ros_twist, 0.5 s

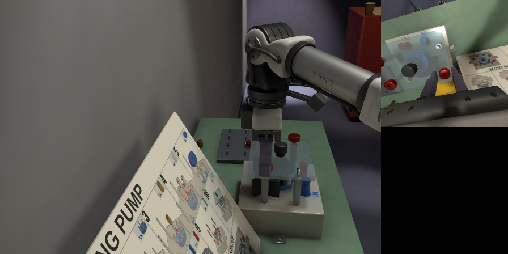R 639 82 994, 0 0 -100, 0 100 0, 34. Base. Camera 645 715 1348, 19 -90 -40, -98 -18 -5

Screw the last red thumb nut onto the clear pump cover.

twist: {linear: {x: 0.001, y: 0.000, z: 0.000}, angular: {x: 0.00, y: 0.00, z: 1.21}}
gripper: {position: 0.033}
cmd_vel: {linear: {x: 0.000, y: 0.000}, angular: {z: 0.000}}
